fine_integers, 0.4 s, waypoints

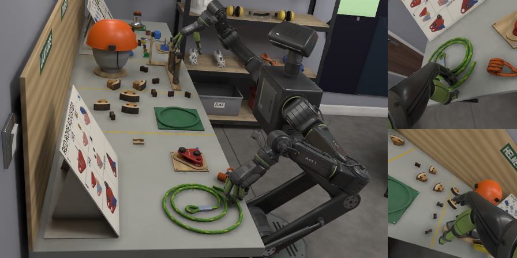R 394 -304 1081, 0 1 -100, 100 -9 0, 96, tips 15 -12 123, 21 106 124, 4 106 125, -13 107 122, -28 104 102. L 348 515 865, 0 -2 -100, -97 -25 0, 20, tips 15 -29 124, 24 -64 125, 6 -64 125, -10 -40 66, -21 -39 60. Base. Camera 782 1623 1659, -21 -87 -44, -98 18 12
39415,-30381,108087,-23200,-21145,-121,9600,1497,-1205,12306,2110,10566,12423,396,10634,12532,-1253,10669,12162,-2814,10436,10223,34805,51477,86466,24715,-19207,162,1952,1501,-2946,12422,2353,-6405,12544,618,-6391,12524,-984,-4005,6605,-2121,-3874,5982,0,0,0

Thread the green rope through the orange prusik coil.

39417,-30383,108083,-23191,-21138,-123,9600,1492,-1200,12307,2112,10562,12425,393,10631,12533,-1256,10666,12164,-2816,10434,10224,34814,51483,86423,24705,-19202,160,0,1511,-3720,12428,2359,-5471,12556,619,-5495,12531,-990,-4006,6618,-2094,-3922,5964,4,-1,1
